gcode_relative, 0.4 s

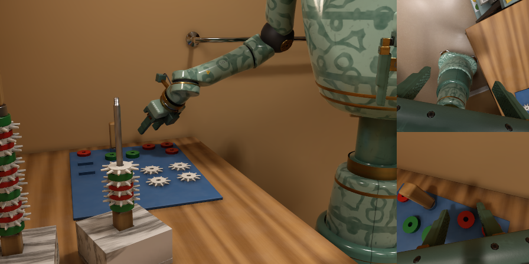R -84 -621 72, -27 -65 -71, -93 38 1, 49. L 349 4 282, 0 0 -100, -1 -100 0, 110. Base. Camera 977 -145 393, -92 -28 -28, -29 96 1

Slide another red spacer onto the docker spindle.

T1 G91 G1 X0.3 Y-0.9 Z-7.5
